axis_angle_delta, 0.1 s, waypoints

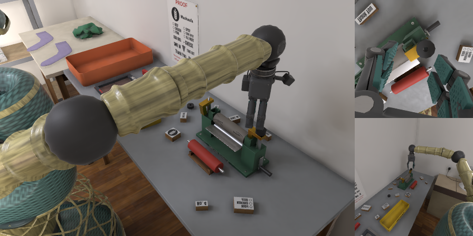R 852 -15 208, 0 2 -100, -25 -97 -2, 59. Camera 692 -680 722, -9 79 -61, 100 6 -6

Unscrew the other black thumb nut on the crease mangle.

position: 1.6 -1.9 0.0; rotation: -0.10 0.07 -0.99 5.5; gripper: 6.1
